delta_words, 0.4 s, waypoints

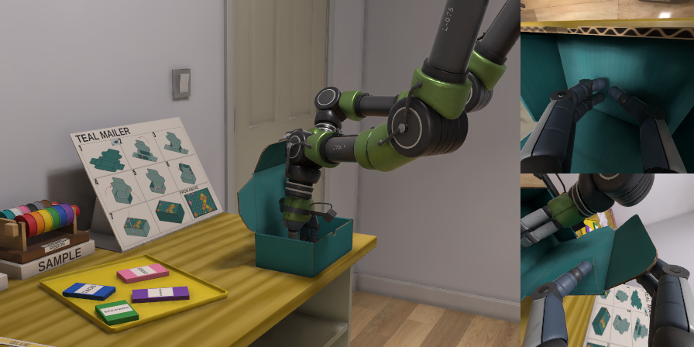R 73 272 1494, -61 21 -77, -32 -95 -1, 49, tips 0 -31 145, 12 37 147, -12 31 147. L 101 456 1402, 16 90 41, -50 43 -76, 3, tips 0 10 145, 12 -10 147, -12 -10 147. Base. Camera 478, 0 20 98, 100 -1 0

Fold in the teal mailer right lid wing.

R right 11 down 2 away 8 tipnear 7 cw 7 tipright 16 open 23t500486501i500507500m500511500 L right 2 down 13 near 5 tipnear 1 open 33t500533506i500500500m500500500 B500500500
